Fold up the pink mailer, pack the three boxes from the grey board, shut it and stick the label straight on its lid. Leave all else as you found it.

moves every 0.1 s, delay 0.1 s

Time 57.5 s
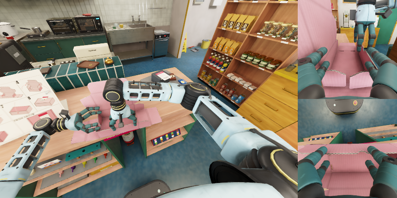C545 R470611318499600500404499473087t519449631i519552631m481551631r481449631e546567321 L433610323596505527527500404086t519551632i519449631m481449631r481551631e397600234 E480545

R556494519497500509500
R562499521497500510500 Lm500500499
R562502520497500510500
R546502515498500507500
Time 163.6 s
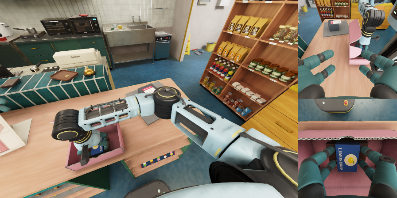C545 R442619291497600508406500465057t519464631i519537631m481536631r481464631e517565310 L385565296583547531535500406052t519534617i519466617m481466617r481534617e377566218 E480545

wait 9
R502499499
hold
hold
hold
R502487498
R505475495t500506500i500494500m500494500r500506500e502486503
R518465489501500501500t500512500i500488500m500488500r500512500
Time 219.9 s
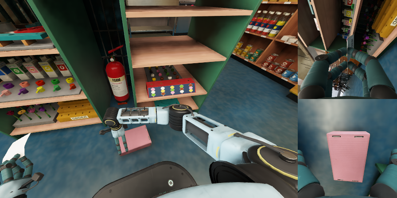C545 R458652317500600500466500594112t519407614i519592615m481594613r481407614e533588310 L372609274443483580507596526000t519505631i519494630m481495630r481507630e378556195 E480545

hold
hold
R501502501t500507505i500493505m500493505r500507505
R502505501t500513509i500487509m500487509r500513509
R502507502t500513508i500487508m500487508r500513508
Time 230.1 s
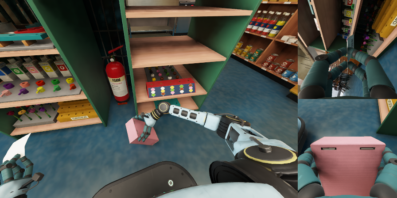C545 R484644327426562473465499594112t519426625i519577624m481577624r481425625e587594300 L372609274443483580507596526000t519505631i519494630m481495630r481507630e378556195 E480545

R535496513492500521500
R535499513492500521500
R535502513492500521500
R533504512492500521500
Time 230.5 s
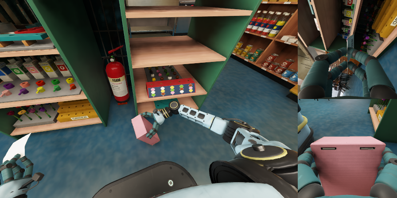C545 R495641331414541469465499594112t519426625i519577624m481577624r481425625e591596294 L372609274443483580507596526000t519505631i519494630m481495630r481507630e378556195 E480545

R530505510493500519500
R525506508494500516500
R520507506495500513500
R518508506495500512500
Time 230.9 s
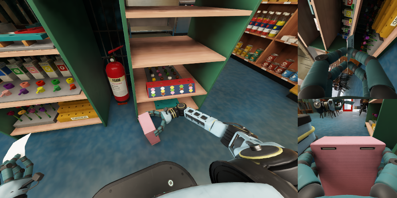C545 R505641335408520466465499594112t519426625i519577624m481577624r481425625e589600292 L372609274443483580507596526000t519505631i519494630m481495630r481507630e378557195 E480545

R517508505495500511500
R516509505496500511500
R515508504496500510500
R510506502497500507500
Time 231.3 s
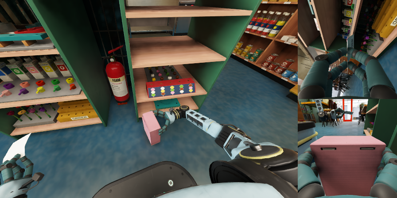C545 R511642338406507466466499594112t519426625i519577624m481577624r481425625e585603293 L372609274443483580507596526000t519505631i519494630m481495630r481507630e378556195 E480545

hold
hold
hold
hold
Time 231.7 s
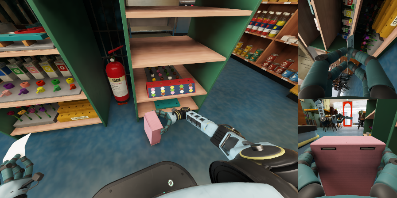C545 R513643338406500466466499594112t519426625i519577624m481577624r481425625e581604294 L372609274443483580507596526000t519505631i519494630m481495630r481507630e378556195 E480545

hold
R500502499t499510504i500479508m500480507r500520507
Rt500503501i500493503m500494503r500507503
Rt500499499i500501499m500501499r500499499
Rt500497498i500503498m500503498r500497498
Rt500495498i500505497m500505497r500495497
Rt500485492i500516490m500516490r500482489
Ri500514491r500484490
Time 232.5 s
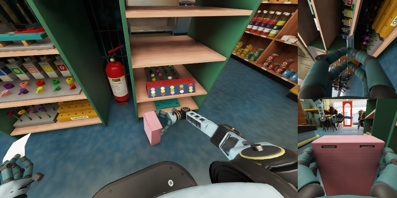C545 R513643338406500466466500594112t519420622i519582621m481581621r481420623e581604294 L372609274443483580507596526000t519505631i519494630m481495630r481507630e378556195 E480545

Rt499489492m500510493r500489492
hold
hold
Rt500498498r500499499
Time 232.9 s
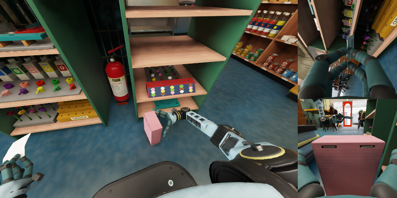C545 R513643338406500466466500594112t519408615i519593614m481594613r481407614e581604294 L372609274443483580507596526000t519505631i519494630m481495630r481507630e378556195 E480545

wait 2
R509497503
R517492505501500500500e510492503
R521480506504502496500
R519468504508504492500t500506504i500493505m500494505r500507505
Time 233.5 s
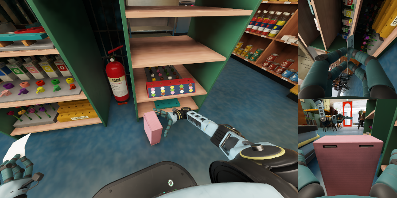C545 R516642339406501466466499594112t518408615i519593614m481594613r481406613e584602294 L372609274443483580507596526000t519505631i519494630m481495630r481507630e378556195 E480545

R514459500512506488500t500513509i500487509m500487509r500513509
R509455498515507486500t500513508i500487508r500513508
R502459496517505485500t500512507i500488507m500489506r500513508
R496465496519503485500t500509505i500490506m500490506r500511507
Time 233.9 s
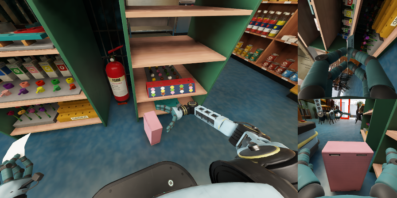C545 R521632340405515472471492595112t518419622i519583621m481585620r481416620e598594290 L372609274443483580507596526000t519505631i519494630m481495630r481507630e378556195 E480545

R493471497520502485500t500512507i500487508m500490506r500512507
R492475498520501485500t500511506i500488507m500487508r500512507
R491477498520500484500t500510504i500488505m500488506r500512505
R491479498519499484500t500503501i500495502m500488504r500509503
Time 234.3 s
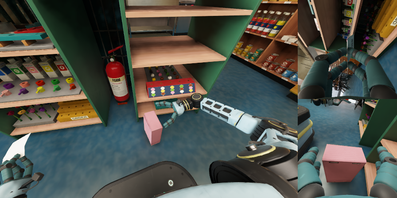C545 R519622339409536481471477593112t518432630i519569629m481573627r481429628e608582287 L372609274443483580507596526000t519505631i519494630m481495630r481507630e378556195 E480545

R491484498519496485500t500504500i500495501m500496502r500505501
R491490498518493485500t500501500i500499500m500498501
R491494497518491485500t500506501i500491502m500491502r500508502
R491496497518490485500t500501500i500499500m500497500r500501500
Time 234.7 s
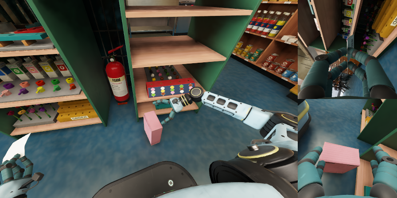C545 R516618339417555487463464586108t518438631i519563631m481564631r481438631e610575288 L372609274443483580507596526000t519505631i519494630m481495630r481507630e378556195 E480545

R491496497518489485500t500505501i500493502m500494502r500507502
R491497497518488485500t500498499i500502499m500502499r500498499
R492498497516487485500
R493499497515486485500
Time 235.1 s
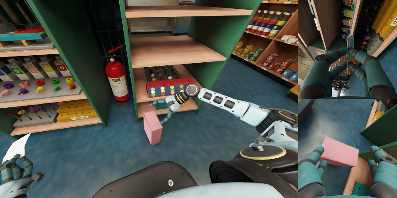C545 R513617338429570491447456572100t518442632i519558633m481559633r481443632e609575291 L372609274443483580507596526000t519505631i519494630m481495630r481507630e378556195 E480545

R493500498514485485500t500499500
R494501498513484485500
R494502498512483485500
R494502498511482485500
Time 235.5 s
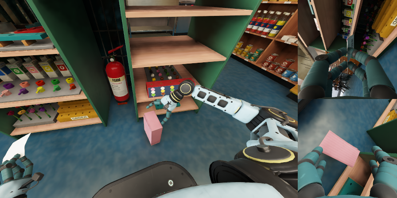C545 R511617337445583492427456552106t518439631i519561631m481561631r481439631e603578297 L372609274443483580507596526000t519505631i519494630m481495630r481507630e378556195 E480545

R494502498511482485500
R494503498511482485500
R495504498510482486500
R495505499509481487500
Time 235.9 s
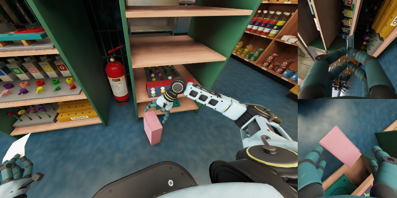C545 R510618336459591493413463534106t518439631i519561631m481561631r481439631e597580301 L372609274442483580507596526000t519505631i519494630m481495630r481507630e378556195 E480545

R496506499508479487500
R496506499507478487500
R496506499506478488500
R496506499506478488500
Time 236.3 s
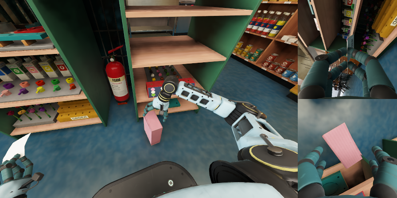C545 R509621336476597495403476507106t518439631i519561631m481561631r481439631e589581307 L372609274442483580507596526000t519505631i519494630m481495630r481507630e378556195 E480545

R496507499506478488500
R496507498506478488500
R496507498506478488500
R497506498506480488500
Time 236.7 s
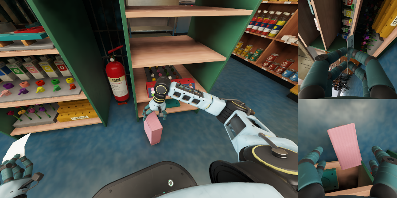C545 R508623336488599496402488484106t518439631i519561631m481561631r481439631e584581310 L372609274443483580507596526000t519505631i519494630m481495630r481507630e378556195 E480545

R498504499504485491500
Re493496505
hold
hold
